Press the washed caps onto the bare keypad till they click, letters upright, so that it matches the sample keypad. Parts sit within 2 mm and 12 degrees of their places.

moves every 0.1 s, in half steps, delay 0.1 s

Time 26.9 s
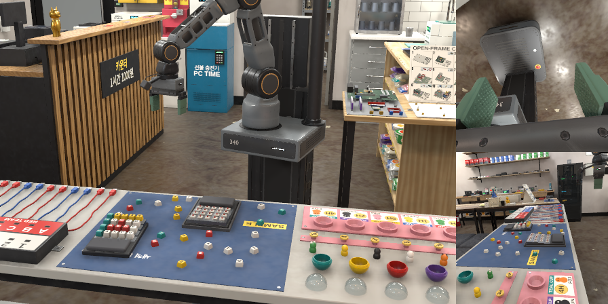C519 R452611675500600500411500546094e515518711

hold
B500500494
B500500479
B500500460
R499500501 B500500446
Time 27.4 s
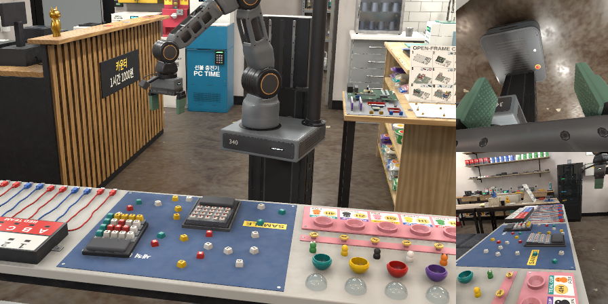C519 R450611678500600500413500549094e515518712

B500500445
B500500456
B500500476
B504500498
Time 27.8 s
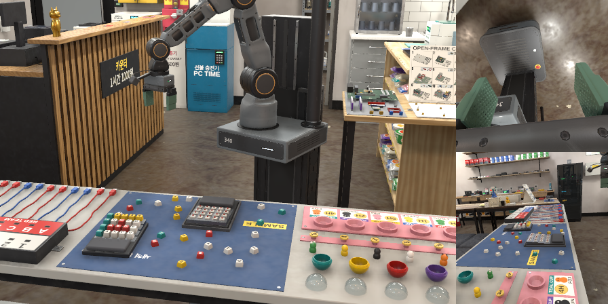C519 R443611692500600500421500561094e512518716

R501500499 B514500516
B528501530
B542502543
R499500496 B553503552
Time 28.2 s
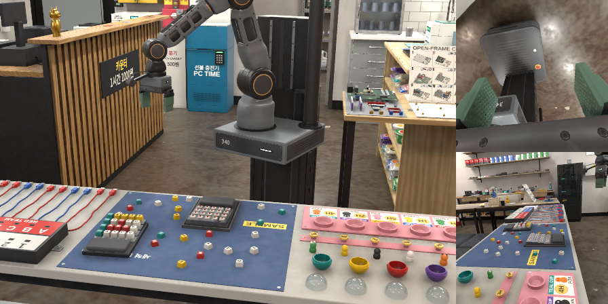C519 R441611681500600500418500557094e509518711

B560503557
R500500497 B563503560
B563504561
B560503558
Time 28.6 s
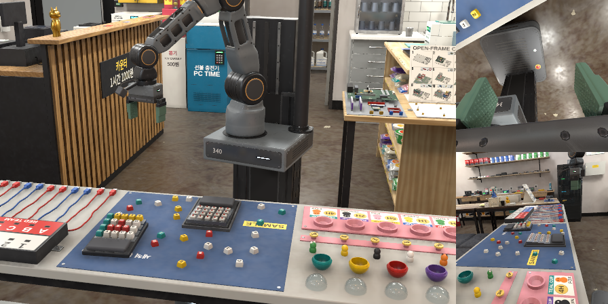C519 R438611644500600500409500542094e500518686

B553503549
B542502538
B529501528
B515501512
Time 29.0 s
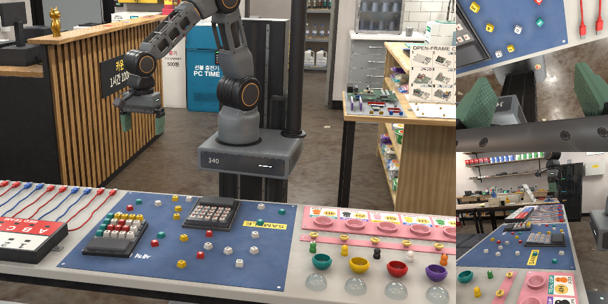C519 R440611613500600501404500529094e496518662

R499500504
hold
hold
hold
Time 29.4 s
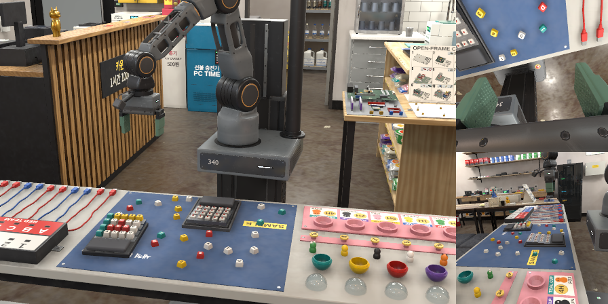C519 R440611611500600500404500528094e495518658

hold
R531504489507502499500 B500500500
R564508476514502494500
R591510466520504492500
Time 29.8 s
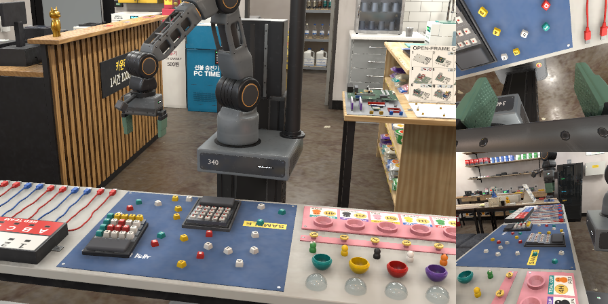C519 R444612609501600504404500529094e496518658

R601512462524506490500
R606514459527506490500
R608512458527504490500
R609512459524504490500
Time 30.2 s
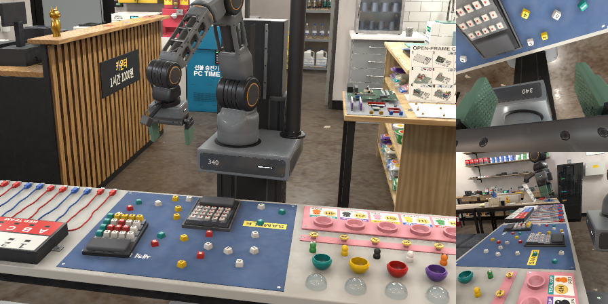C519 R465614601508598521405501532094e498519652

R609512459524506490500
R609512459527506490500
R605512458527504490500
R591510463523504492500
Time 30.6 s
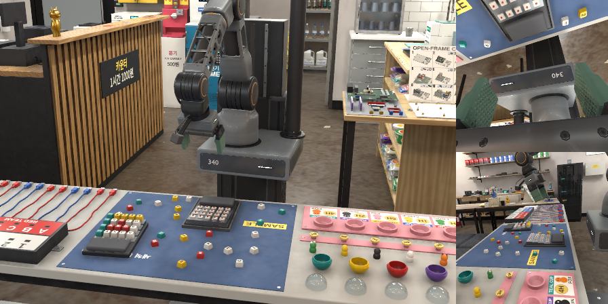C519 R487617592514591538406500535094e501522642

R572508473516504493500
R540504486
R514500494503500497500
hold
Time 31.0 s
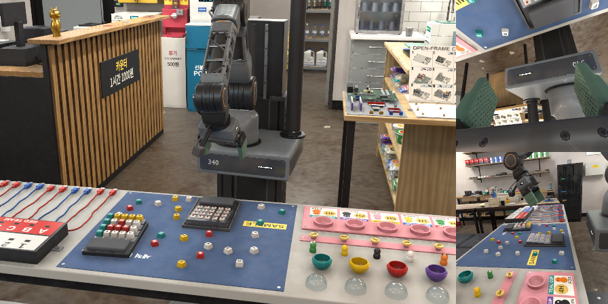C519 R500618588518587546407499537094e504526633

hold
R509492480494526506500
R517482460489554511500
R524474442486576511500
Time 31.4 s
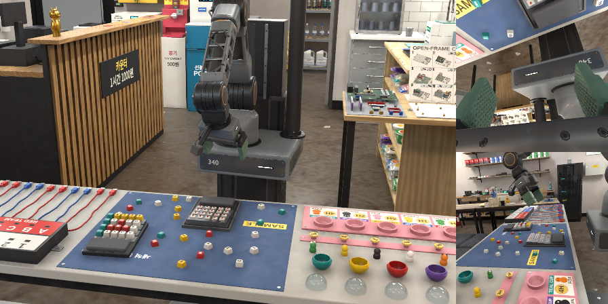C519 R501617585521588542412498548094e504526633

R528470435487586510500
R530468431490592504500
R530466431493594499500
R530466431496594490500
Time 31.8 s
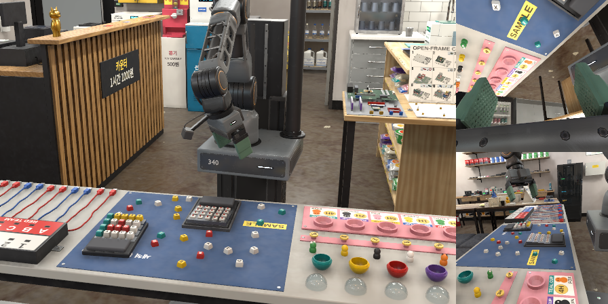C519 R507611572535592517456500590094e504525636

R530466434499590484500
R526470443501578482500
R520476455503560483500
R510486473501534490500
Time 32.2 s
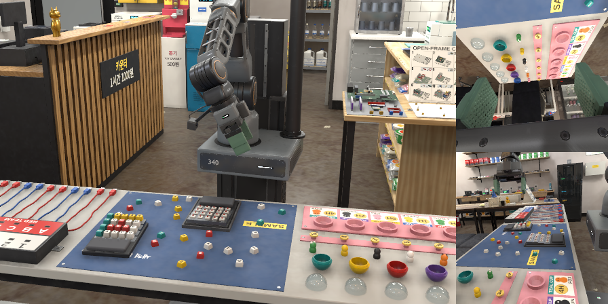C519 R512604559547588493515501599094e504524637

R504496490
hold
hold
R466508506499488501500
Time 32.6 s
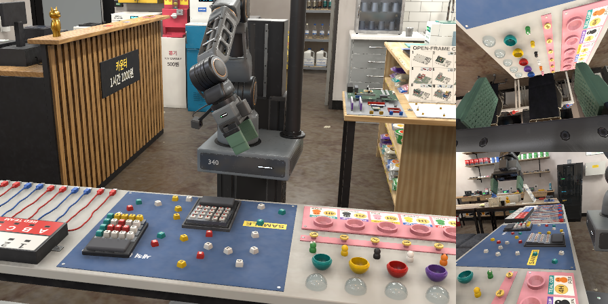C519 R513603557548587488524500597094e504524637

R428516510500474503500
R397524512501464504500
R387528514501458504500
R381528517500454503500
